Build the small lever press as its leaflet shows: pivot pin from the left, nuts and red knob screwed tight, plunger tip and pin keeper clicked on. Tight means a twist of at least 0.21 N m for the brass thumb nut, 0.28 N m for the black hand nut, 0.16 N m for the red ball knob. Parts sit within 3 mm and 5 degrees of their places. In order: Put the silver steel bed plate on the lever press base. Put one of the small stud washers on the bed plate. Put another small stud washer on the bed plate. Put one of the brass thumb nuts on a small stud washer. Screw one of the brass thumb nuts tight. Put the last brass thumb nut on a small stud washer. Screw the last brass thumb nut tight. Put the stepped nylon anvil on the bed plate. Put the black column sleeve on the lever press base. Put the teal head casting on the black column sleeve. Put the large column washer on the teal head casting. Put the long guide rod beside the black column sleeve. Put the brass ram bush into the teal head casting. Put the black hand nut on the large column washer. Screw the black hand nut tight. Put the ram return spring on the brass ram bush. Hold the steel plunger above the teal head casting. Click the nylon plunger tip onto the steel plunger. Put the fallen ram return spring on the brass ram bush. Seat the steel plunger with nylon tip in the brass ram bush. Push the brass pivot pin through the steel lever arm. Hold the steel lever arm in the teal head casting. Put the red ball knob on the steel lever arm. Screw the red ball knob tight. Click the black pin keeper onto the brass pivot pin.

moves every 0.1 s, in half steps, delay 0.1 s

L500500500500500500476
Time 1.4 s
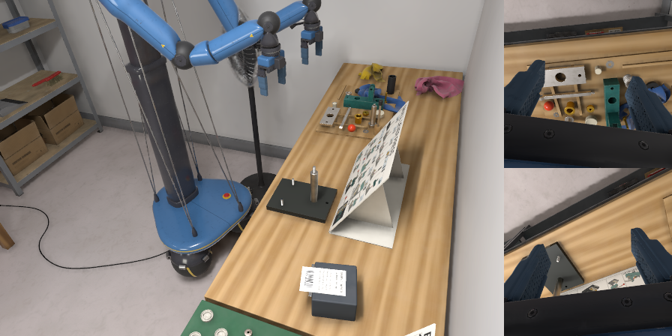C538 R503666567500600500564500576094e427630575 L548678652500600500565500576094e472644660

R499500488499502497500 L498504499501506498500
R497502470500504496500 L494510495499516497500
R491504440497510492500 L486520489499532497500
R484506410494514488500 L480532481500550500500
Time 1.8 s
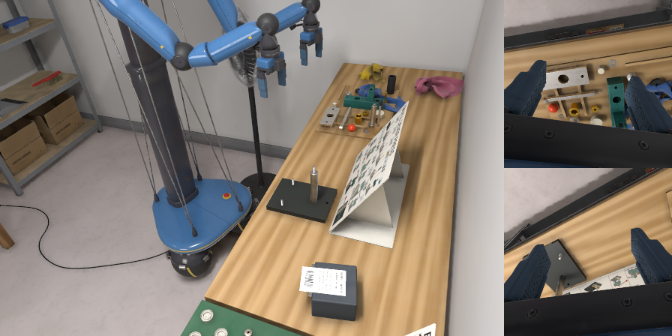C538 R503666562502600500566499575094e426631574 L547679651502600499571499570084e471645660

R476508388494516486500 L474542476502564501500
R472506380494518484500 L470546474501570503500
R463506380492520485500 L470548474501572503500
R457504382489520486500 L472550475500574500500
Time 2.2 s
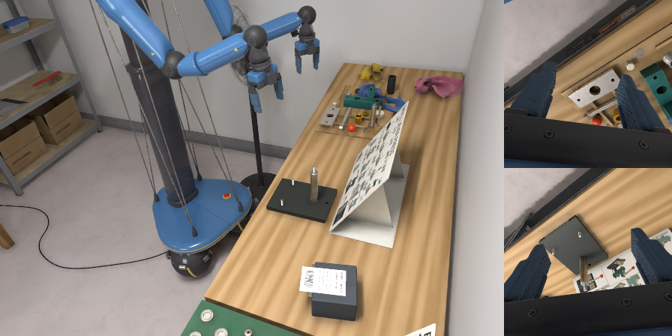C538 R498668538513599494575494566094e419634566 L542689646500600500596500528070e465647659

R451502385489520486500 L471550477500576500500
R446498387489520486500 L469550476500576500500
R438496390486520487500 L471548477500572500500
R430496393486520489500 L471546477500570500500
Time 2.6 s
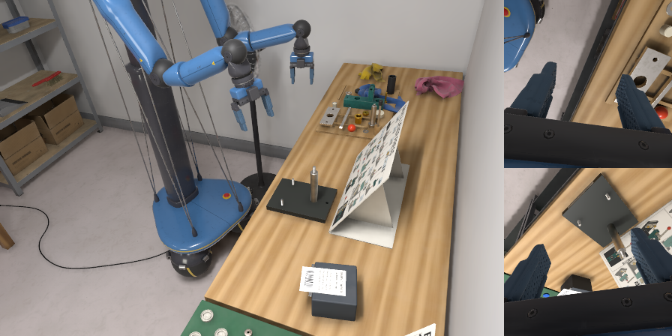C538 R487668512522596484584490554094e410638559 L535700640500600500596500471070e459648659

R424496399486520489500 L478536481500556500500
R421494402485520490500 L484524488500538500500
R414492407484518492500 L492512494500522500500
R409490413484520492500
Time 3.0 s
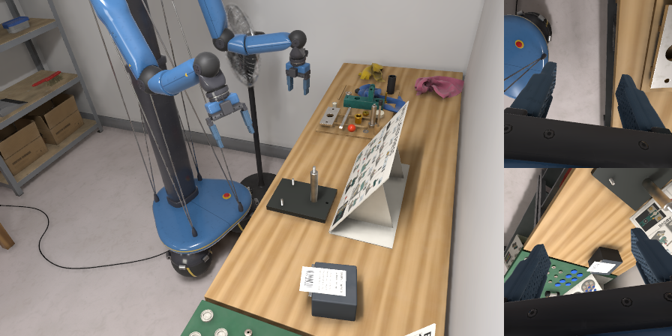C538 R470667489527592470590487542094e400642556 L531707636500600500578501438070e455649659

R404488418484520492500 L500500500
R400486423483520494500
R394484429482520496500
R389482435482522496500
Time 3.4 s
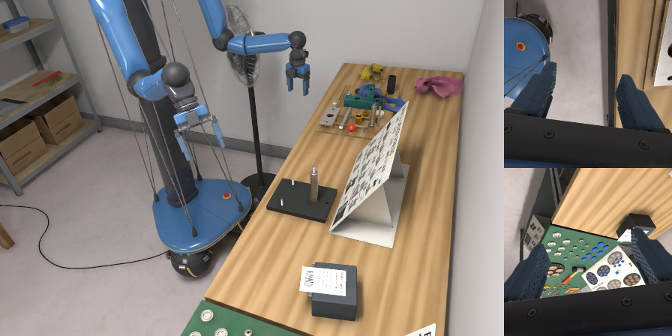C538 R448664471526586455595487530094e390645556 L531708636500600500577500436070e454649659

R385482444481522498500
R384480450480520499500
R381478456480520499500
R378476463480522499500
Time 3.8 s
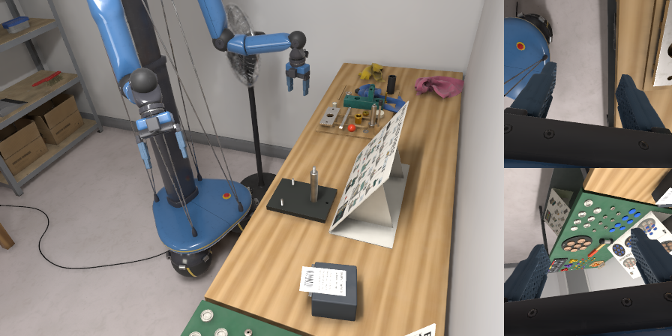C538 R423660458520577440598487517094e381647559 L531708636500600500577500436070e454649659

R378474472481522502500 L500500500
R375474479480522504500
R375472488480522504500
R374470494481522506500
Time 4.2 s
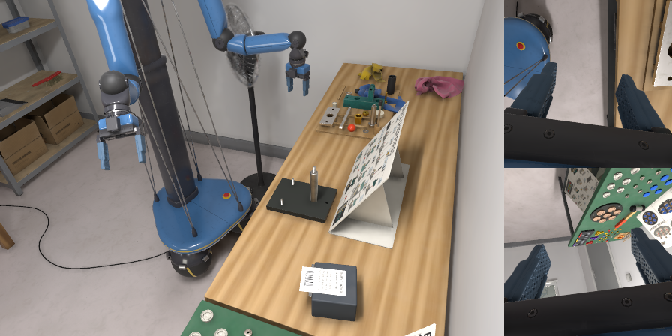C538 R395654452509568427599490502094e374649564 L531708636500600500577500437070e454649659

R374468503483524507500
R374466512482524509500
R375464519482524509500
R377464525482524509500
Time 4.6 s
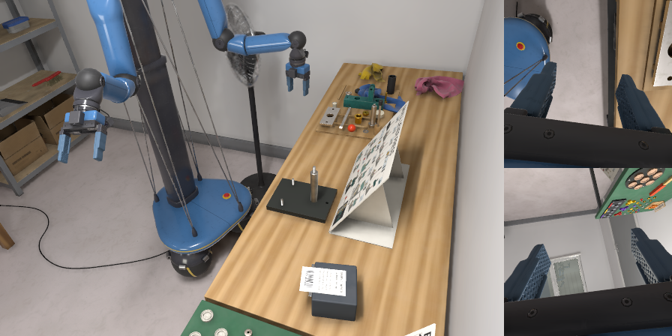C538 R367647453492557418599494486094e370650571 L531708636500600500577500437070e454649659

R384464533483522512500
R390462538483522512500
R412468535487520509500
R440480527492514507500
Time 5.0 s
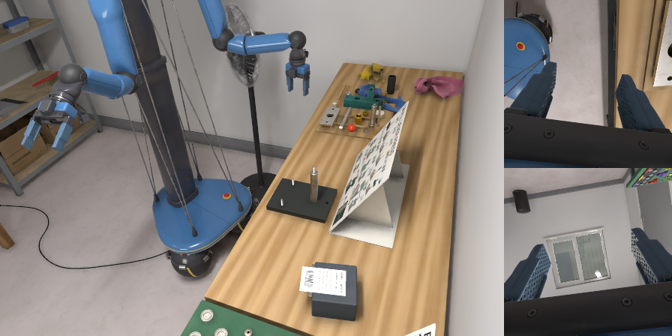C538 R342639460474545415595498470094e369651578 L531708636500600500577500437070e454649659

R469488514496508505500
R489496504
hold
hold
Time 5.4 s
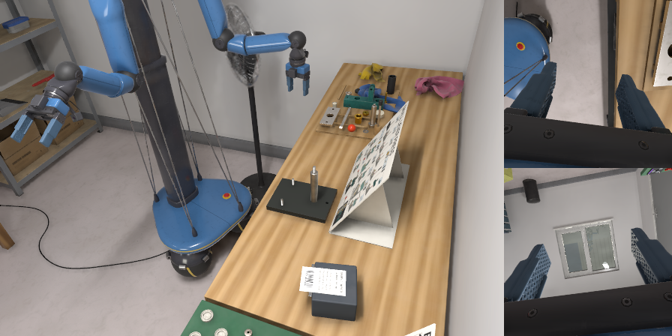C538 R336637463469542415594500466094e370651581 L531708636500600500577500437070e454649659

hold
B501499501
B505498503
B511496507
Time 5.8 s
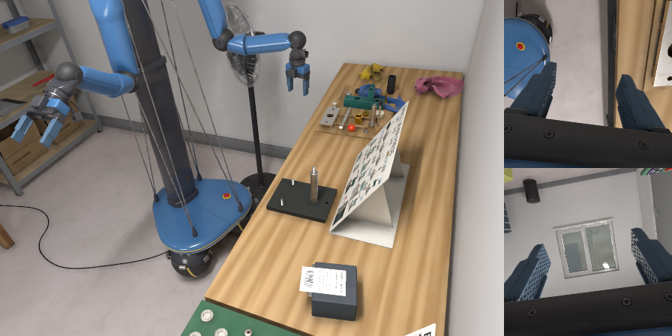C538 R336637462469542415594500466094e370651581 L531708636500600500577500437070e454649659

B516493510
B520491513
B525489516
B529488519
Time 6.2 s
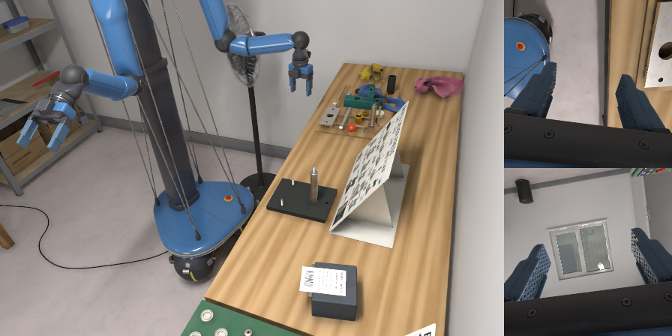C538 R346637453472542414595500469094e375651574 L535708634500600500580500439070e457649655

B532487521
B534486522
B537485523
B539484525
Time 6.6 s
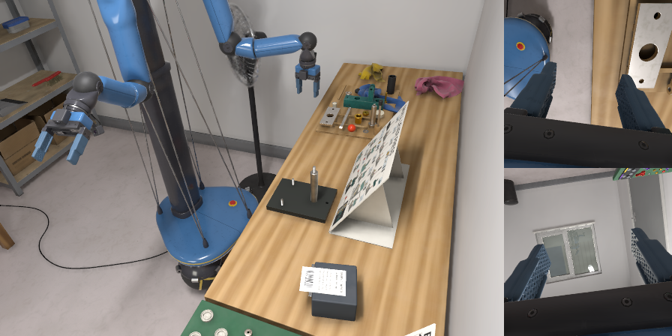C538 R366637437478542412597500475094e386651560 L542708629500600500583500445070e463649645

B539484525
B539484525
B538484525
B537485524
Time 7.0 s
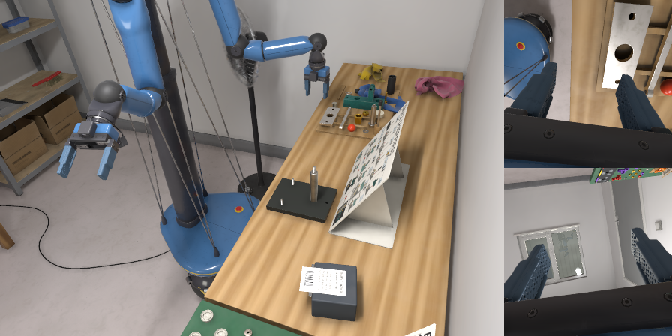C538 R391637418485542411599500483094e400651543 L551708624500600500587500451070e471649635

B534486522
B531487520
B528488518
B524490516
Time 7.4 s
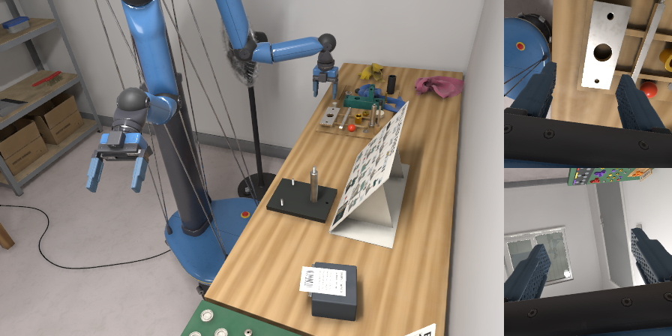C538 R413637405491542410599500490094e415651529 L559708621500600500590501457070e478649626

B520492513
B515494510
B510495506
B504498503
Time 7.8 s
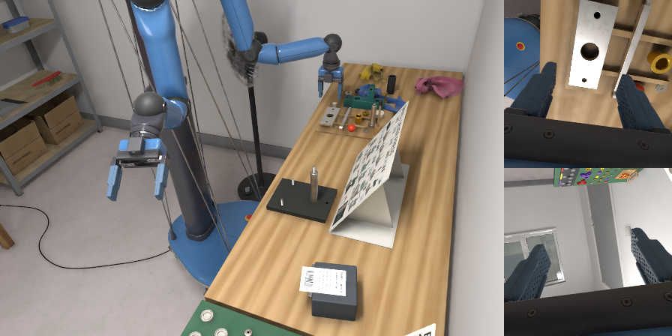C538 R425637398494542410600500493094e424651522 L564708619499600500592501461070e483649621

hold
hold
hold
hold
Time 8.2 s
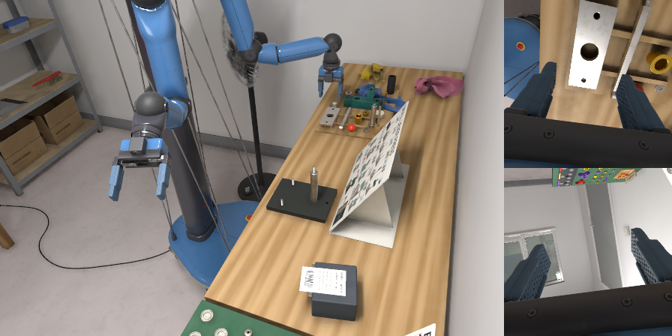C538 R426637398494542410600500494094e425651521 L563708620500600500592500461070e484649620

hold
hold
hold
hold
